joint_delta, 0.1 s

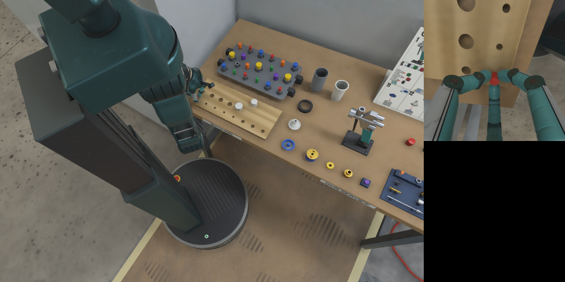R joints -76 -5 119 -37 -96 -120, 211 258 22, 0 0 -100, -99 -11 0, 13, tips 0 -14 153, 13 7 153, -14 8 153. Torso joints 680. Base. Camera 44 -425 981, 11 43 -90, 86 -49 -13

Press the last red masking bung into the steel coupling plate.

R500500500500500500487t500506500i495497500m504498500 B500500500
